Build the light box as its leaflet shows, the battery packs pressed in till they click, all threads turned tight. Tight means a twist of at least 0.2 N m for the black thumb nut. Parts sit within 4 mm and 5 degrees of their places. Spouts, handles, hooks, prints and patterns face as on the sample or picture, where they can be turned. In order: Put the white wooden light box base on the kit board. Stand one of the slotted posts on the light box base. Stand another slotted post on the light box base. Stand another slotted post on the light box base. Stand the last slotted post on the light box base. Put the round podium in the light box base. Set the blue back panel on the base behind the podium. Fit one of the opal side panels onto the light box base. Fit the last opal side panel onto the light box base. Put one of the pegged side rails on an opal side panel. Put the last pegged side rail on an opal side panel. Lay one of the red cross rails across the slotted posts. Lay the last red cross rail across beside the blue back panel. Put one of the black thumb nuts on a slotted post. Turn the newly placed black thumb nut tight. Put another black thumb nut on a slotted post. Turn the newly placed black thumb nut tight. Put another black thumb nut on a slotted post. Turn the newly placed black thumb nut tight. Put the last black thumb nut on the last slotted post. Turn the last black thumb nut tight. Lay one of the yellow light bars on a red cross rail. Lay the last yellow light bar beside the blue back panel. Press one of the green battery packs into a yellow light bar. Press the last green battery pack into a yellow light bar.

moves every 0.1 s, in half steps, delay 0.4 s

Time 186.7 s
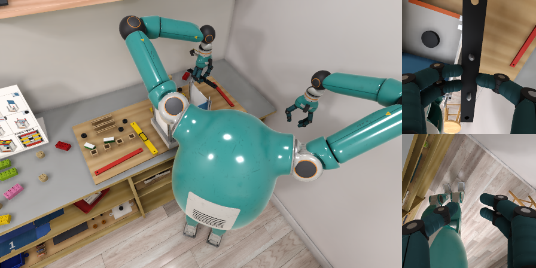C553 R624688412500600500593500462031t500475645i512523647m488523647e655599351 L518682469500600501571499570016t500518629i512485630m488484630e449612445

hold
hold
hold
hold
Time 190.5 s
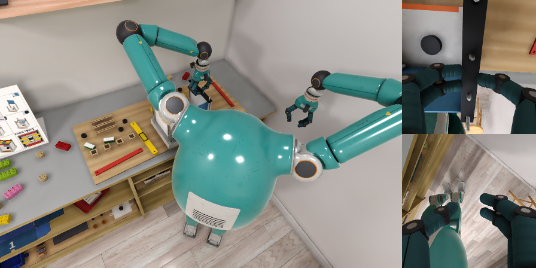C553 R624688412500600500593500462031t500475645i512523647m488523647e655599351 L516695462501600503583497556018t500519629i512484631m488484630e446616445

Lm500498500
Li500499500
L499492502t500502500i500497500m500497500
L499478502
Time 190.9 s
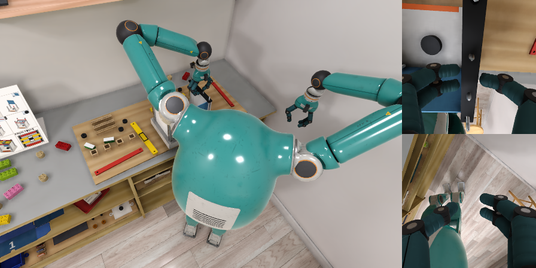C553 R624688412500600500593500462031t500475645i512523647m488523647e655599351 L516695462501600503583497556026t500523629i512480631m488480630e446616445

L500466500
L500460500t500501501e499484488
L502462501e499482488
L500470500
L500482500
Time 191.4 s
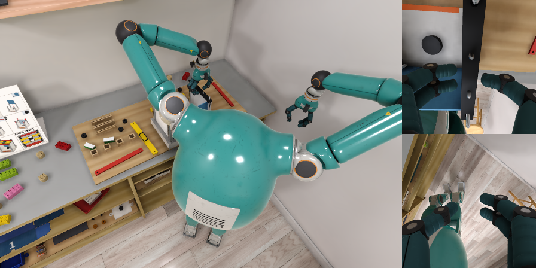C553 R624688412500600500593500462031t500475645i512523647m488523647e655599351 L516693462501600503583497556031t500524629i512476631m488477630e445616445

hold
hold
hold
B500500503
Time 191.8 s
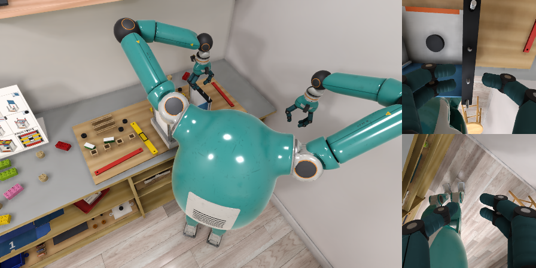C553 R624688412500600500593500462031t500475645i512523647m488523647e655599351 L516685462501600503583497556033t500526630i512475631m488475630e445613442

B501499511
B501497523
B502496536
B503494548
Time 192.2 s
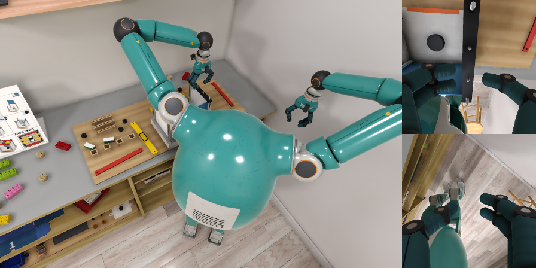C553 R624688412500600500593500462031t500475645i512523647m488523647e655599351 L516684462501600503583497556033t500526630i512475631m488475630e445613442

B503493558
B503493566
B504492572
B505492576
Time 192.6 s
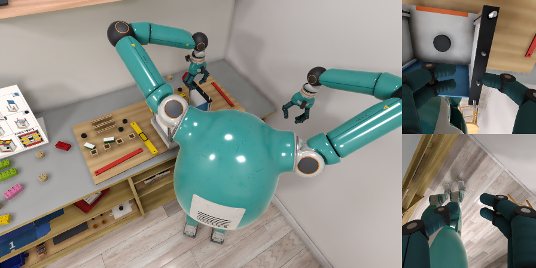C553 R621688419500600500595500470031t500475645i512523647m488523647e657599358 L510684460501600503578497562033t500526630i512475631m488475630e441613436

B505491578
B505491578
B504492575
R500500500503500500500 B504493571
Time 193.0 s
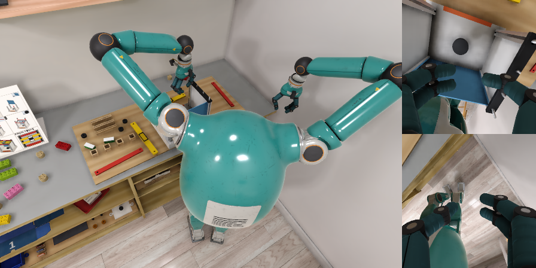C553 R612688434500600500599500489031t500475645i512523647m488523647e659599380 L494684452501600503564497577033t500526630i512475631m488475630e432613416

R499500498 B504493565
B503493557
B502495546
B502496535
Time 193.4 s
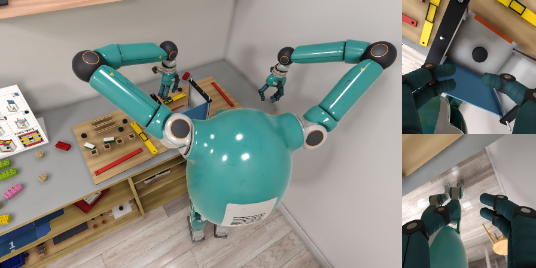C553 R598688449500600500599500512031t500475645i512523647m488523647e655599407 L479684440500600503545497589033t500526630i512475631m488475630e426613390

B502497523
B501499511
hold
hold
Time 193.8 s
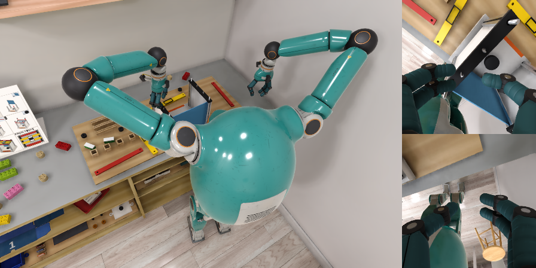C553 R587688456500600501596500527031t500475645i512523647m488523647e649599426 L471684430500600503531497595033t500526630i512475631m488475630e426613370

hold
hold
hold
E495500
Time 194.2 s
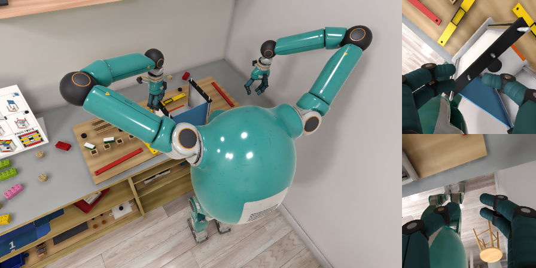C553 R583688458500600501595500531031t500475645i512523647m488523647e647599431 L469684427499600503527497596033t500526630i512475631m488475630e427613365

E473500
E442500
E412500
E399500
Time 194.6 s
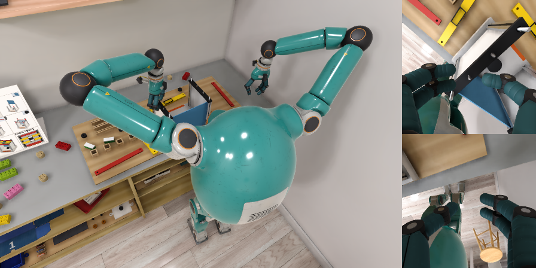C553 R583688458500600501595500531031t500475645i512523647m488523647e647599431 L469684427499600503527497596033t500526630i512475631m488475630e427613365

E407500
E436500
hold
hold
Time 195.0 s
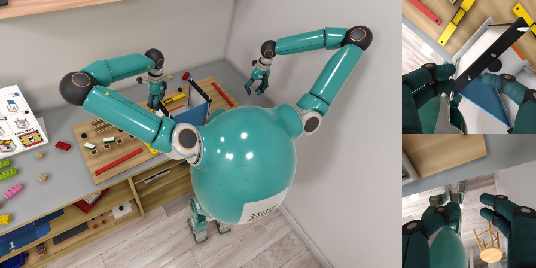C553 R583688458500600501595500531031t500475645i512523647m488523647e647599431 L469684427499600503527497596033t500526630i512475631m488475630e427613365

hold
hold
hold
hold
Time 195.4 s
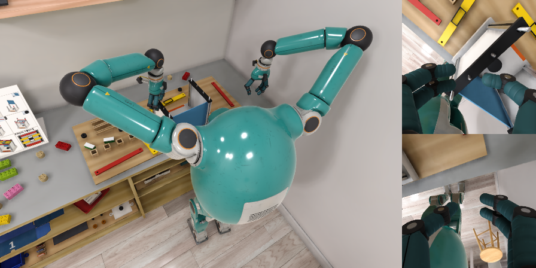C553 R583688458500600501595500531031t500475645i512523647m488523647e647599431 L469684427499600503527497596033t500526630i512475631m488475630e427613365

L482498484500492500500
L460504466500484500500
L440528451501472498500
L429552441498464499500
L423568436498458499500
L422574437498458499500
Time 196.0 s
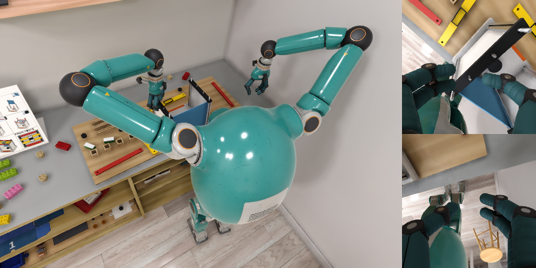C553 R583688458500600501595500531031t500475645i512523647m488523647e647599431 L467684426499600503525497597033t500526630i512475631m488475630e426613363

L423580436498458499500
L426584438499458502500
L429588441499460502500
L432590445500460500500
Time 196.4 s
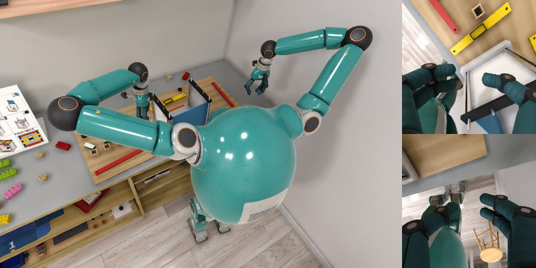C553 R583688458500600501595500531031t500475645i512523647m488523647e647599431 L453694414500600503501497600033t500526630i512475631m488475630e421621346

L435592450498460499500
L442590455497464500500
L454582464499470502500
L469568475500476500500
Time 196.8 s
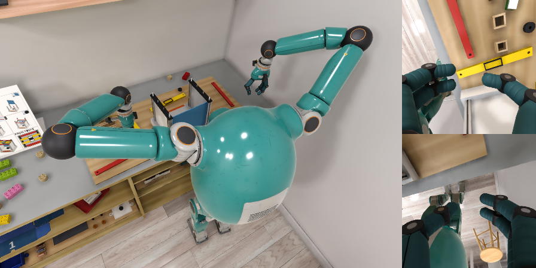C553 R583688458500600501595500531031t500475645i512523647m488523647e647599431 L437712401499600502470498595033t500526630i512475631m488475630e421629331

L483550485500486500500
L493534492500494500500
L497518498
hold
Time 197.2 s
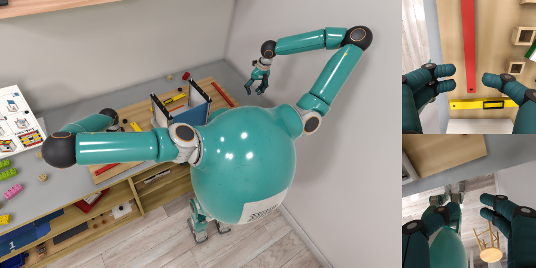C553 R583688458500600501595500531031t500475645i512523647m488523647e647599431 L424731391500600500446500584033t500526630i512475631m488475630e421632328

hold
hold
hold
hold
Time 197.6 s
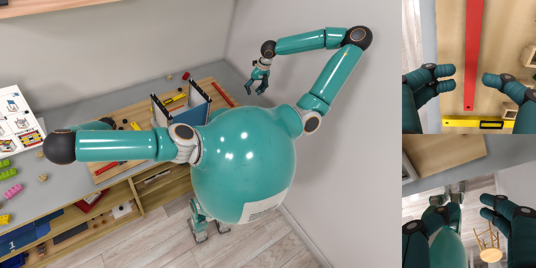C553 R583688458500600501595500531031t500475645i512523647m488523647e647599431 L422739389500600500440500580033t500526630i512475631m488475630e420633331

L501498498
L501496498
hold
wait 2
L497518500499498502500
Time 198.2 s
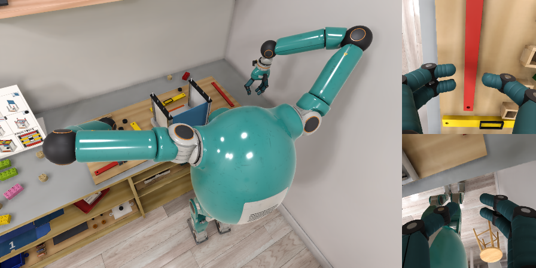C553 R583688458500600501595500531031t500475645i512523647m488523647e647599431 L422739388500600500440500580033t500526630i512475631m488475630e420633331

L493534502
L493538502
L496534502
L500530500
L500524500
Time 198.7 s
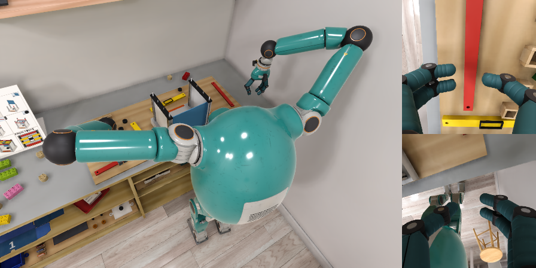C553 R583688458500600501595500531031t500475645i512523647m488523647e647599431 L422740389500600500440500580033t500526630i512475631m488475630e420633332

L500514500
hold
hold
hold
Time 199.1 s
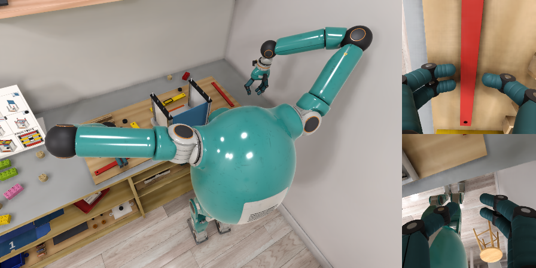C553 R583688458500600501595500531031t500475645i512523647m488523647e647599431 L421747389499600500440500580033t500526630i512475631m488475630e418635338

Lt500494500i500505500m500505500
hold
L500500500i500505500m500505500
Lt500497500i500505500m500505500
Li500505500m500505500
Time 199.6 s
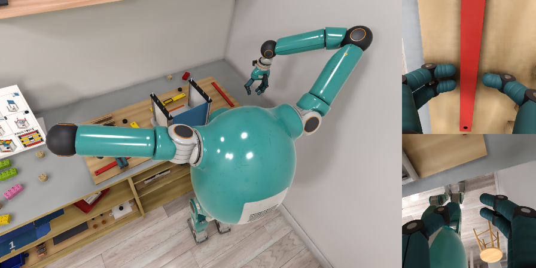C553 R583688458500600501595500531031t500475645i512523647m488523647e647599431 L421749389499600500440500580033t500525630i512475631m488475630e418636339

Lt500498499i500505500m500505500
Lt500502499i500501500m500501500
Lt500494496i500506497m500505497
L500502500t500485490i500511493m500511493
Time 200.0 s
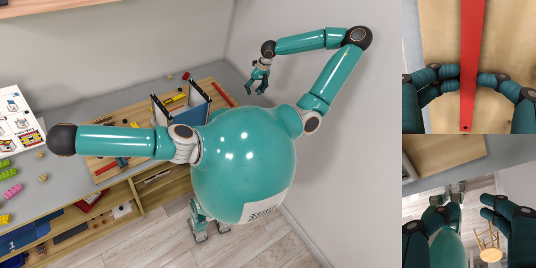C553 R583688458500600501595500531031t500475645i512523647m488523647e647599431 L421749389499600500440500580021t500520630i512481631m488481631e418636339

Lt500480487i500516491m500516491
L500502500m500515492
Lt500480488i500517491m500517492
hold
hold
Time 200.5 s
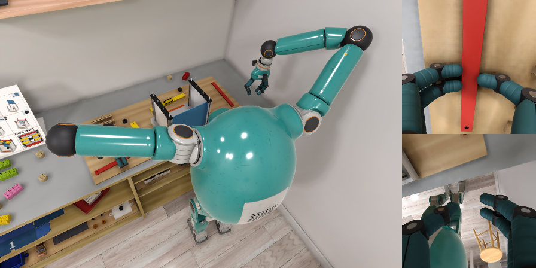C553 R583688458500600501595500531031t500475645i512523647m488523647e647599431 L421749389499600500440500580017t500518628i512484630m488484630e418636339

Lm500517491
hold
hold
R500494500502500501500 L500492500
L500482500
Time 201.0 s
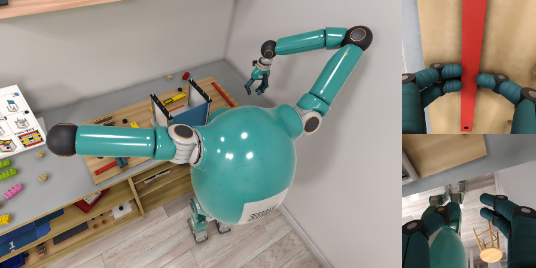C553 R583688458500600501595500531031t500475645i512523647m488523647e647599431 L421749389499600500440499580016t500518629i512484630m488484630e418636339

L500460500
L502436501
L504406505
L509386512
L516378519
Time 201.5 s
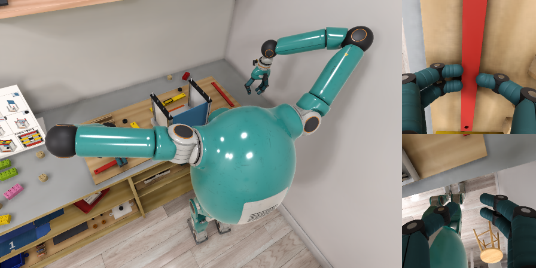C553 R583687458499600502595500531031t500475645i512523647m488523647e648599431 L421747389499600500440500580016t500518629i512485630m488485630e418635338

L523378529500502500500
R500500500 L532382541
L541388552
L548398563
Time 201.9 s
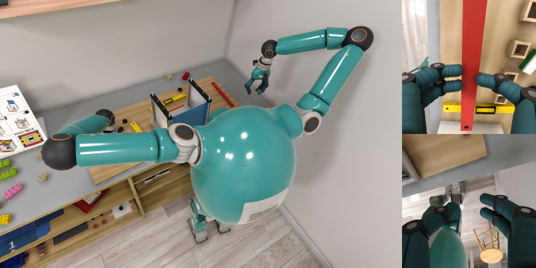C553 R583687458499600502595500531031t500475645i512523647m488523647e648599431 L422726391499600500440499580016t500518629i512485630m488485630e422632326

L555406570498502499500
L562418578
L567428584500502500500
L572440591e502464608
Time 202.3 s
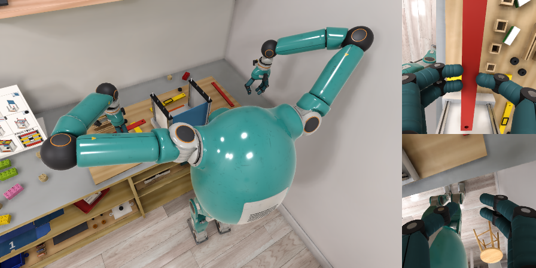C553 R583687458499600502595500531031t500475645i512523647m488523647e648599431 L430701400499600501440499580016t500518629i512485630m488485630e423629325

L574450595
L578460597500502500500
L579470598
L580482601
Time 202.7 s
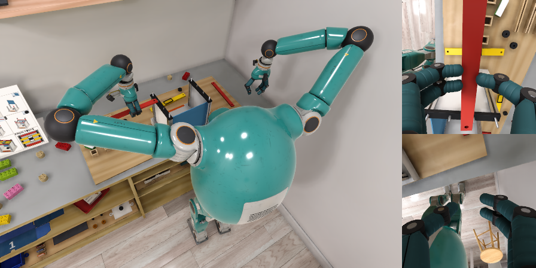C553 R583687458499600502595500531031t500475645i512523647m488523647e648599431 L443684417499600500442499581016t500518629i512485630m488485630e420624343

L580492601501502498500e550482614
L578506600
L574516592502502501500
L561530575502502501500
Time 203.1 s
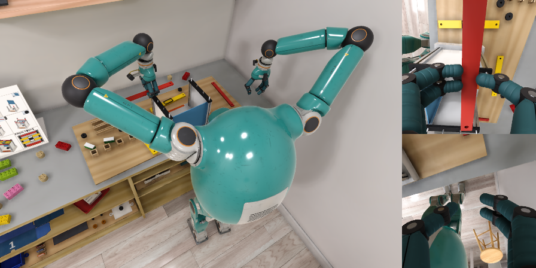C553 R583687458499600502595500531031t500475645i512523647m488523647e648599431 L460675438499600500442500582016t500518629i512485630m488485630e425618369

L544534555
L523534532501502498500
L511528516
L504518505
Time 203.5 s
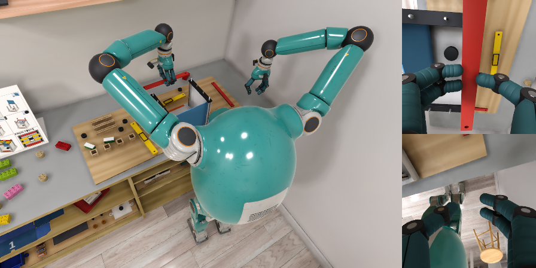C553 R583687458499600502595500531031t500475645i512523647m488523647e648599430 L477677458499600500443500582016t500518629i512485630m488485630e437616392

hold
hold
hold
hold
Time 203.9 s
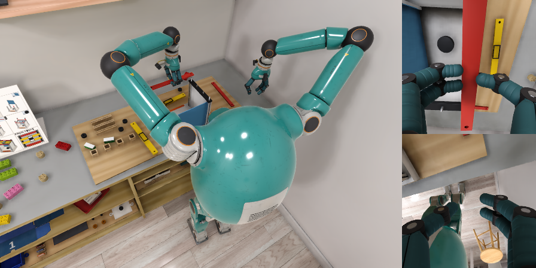C553 R583687458499600502595500531031t500475645i512523647m488523647e648599431 L482684464500600500444500583016t500518629i512485630m488485630e442619402

hold
L500500500
L500502500
hold
L500500500
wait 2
L501502498503500502500
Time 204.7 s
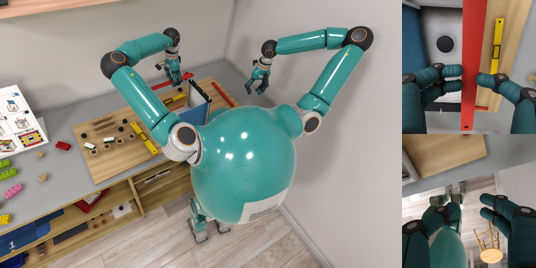C553 R583687458499600502595500531031t500475645i512523647m488523647e648599431 L482685465500600500444500583016t500518629i512485630m488485630e442620402

L505506496506500505500
L506508495509500504500
L504510495
L501510498
L500512500
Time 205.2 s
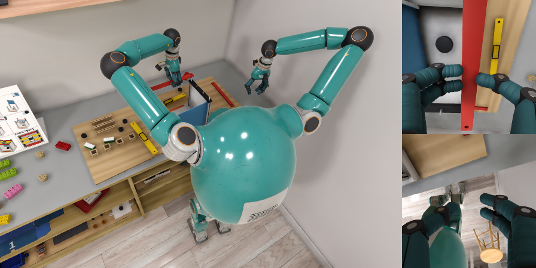C553 R583687458499600502595500531031t500475645i512523647m488523647e648599431 L482685464498600502444498583016t500518629i512485630m488485630e442620402

L500510500
L501510498
L500510500
L500512500
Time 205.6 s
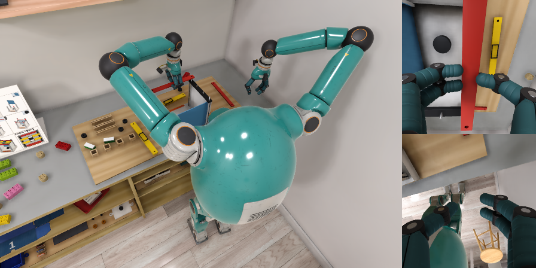C553 R583687458499600502595500531031t500475645i512523647m488523647e648599431 L482687464497600505444494583016t500518629i512485630m488485630e441620401

L500512500
L500512500
L498512499
L498510499
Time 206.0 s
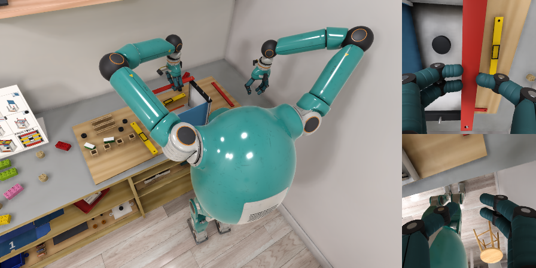C553 R583687458499600502595500531031t500475645i512523647m488523647e648599431 L482690464497600505444494583016t500518629i512485630m488485630e441621401

hold
hold
L500502500t500487493i500511495m500511495
L500500500t500498499i500502499m500502499
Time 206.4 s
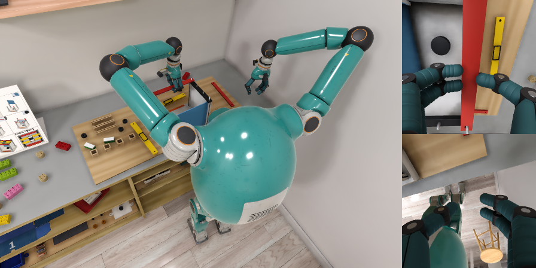C553 R583687458499600502595500531031t500475645i512523647m488523647e648599431 L482692464497600505444494583016t500518629i512485630m488485630e440622402

Lt500501500i500499500m500499500
L500498500t500503500i500497500m500497500
Lt500504500i500496500m500496500
Lt500504500i500496500m500496500
hold
Lt500501500
L500498500t500502500i500497500m500497500
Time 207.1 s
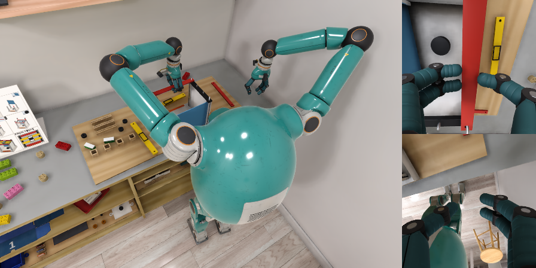C553 R583687458499600501595500531031t500475645i512523647m488523647e648599431 L482692464497600505444494583020t500520630i512483630m488483630e440622402

L500486500t500503500i500496500m500496500
L500472500
L500462500e506476492
L500458500
L500464500
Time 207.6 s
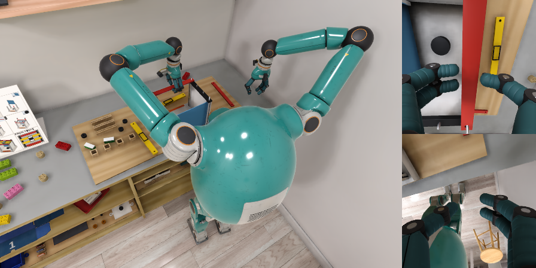C553 R583687458499600502595500531031t500475645i512523647m488523647e648599431 L482692464497600505444494583027t500523629i512479631m488479630e440622402

L500478500
L502490501
L502496501
hold
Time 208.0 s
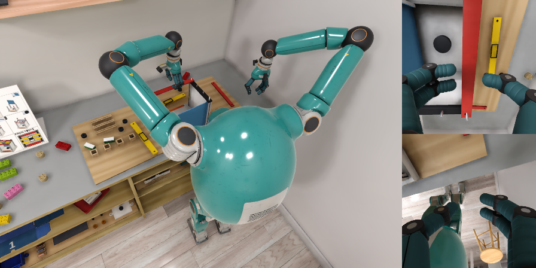C553 R583687458499600502595500531031t500475645i512523647m488523647e648599430 L482685464497600505444494583033t500526629i512476631m488476631e441618400

hold
hold
B500500494
B500500483
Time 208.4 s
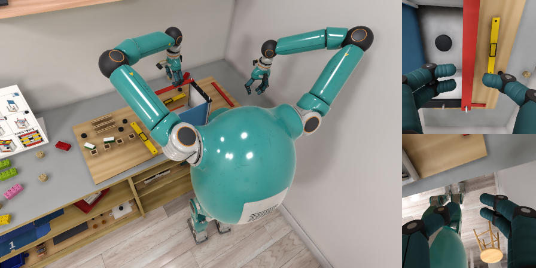C553 R583687458499600502595500531031t500475645i512523647m488523647e648599431 L483682464497600505444494583033t500526629i512476631m488476631e442617400

B500500469
L500500500 B500500457
B501500447
B501500439
B500501432
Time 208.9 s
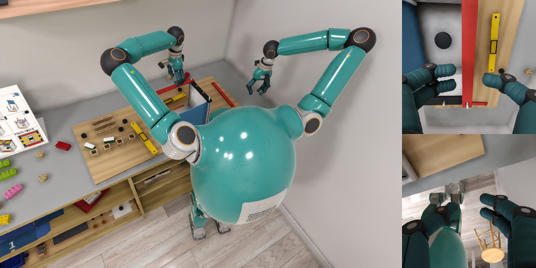C553 R586687457499600502596500528031t500475645i512523647m488523647e649599428 L486682466497600505447494585033t500526629i512476631m488476631e442617402

B500501426
B501500423
B501500422
B500500423
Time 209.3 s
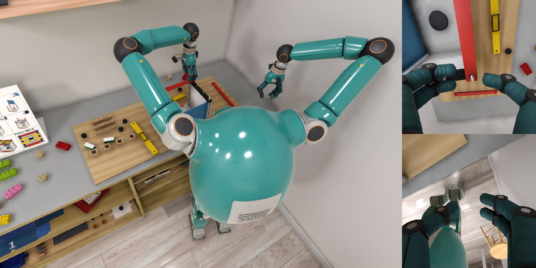C553 R600687451500600502599500511031t500475645i512523647m488523647e657599414 L503682476498600506462494592033t500526629i512476631m488476631e449617419

B500500427
B501500432
B501501440
B500501449
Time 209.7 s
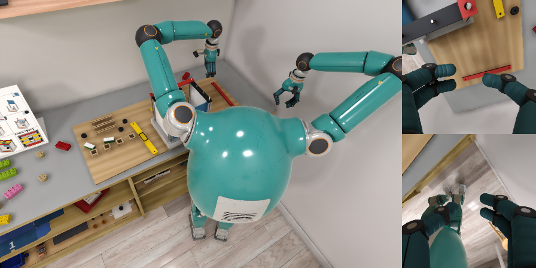C553 R616687439500600502600500491031t500475645i512523647m488523647e665599389 L525681484499600506481494598033t500526629i512476631m488476631e463617441

B500500460
B500500472
B500500484
hold
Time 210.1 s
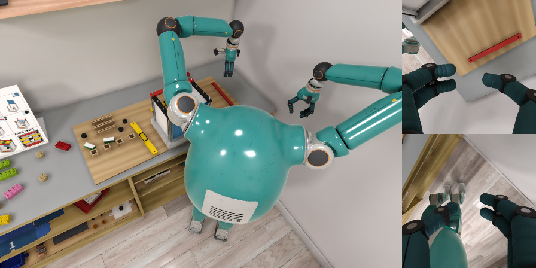C553 R631687424500600502595500469031t500475645i512523647m488523647e667599366 L552682488500600506503494600033t500526629i512476631m488476631e480617458

hold
hold
hold
hold
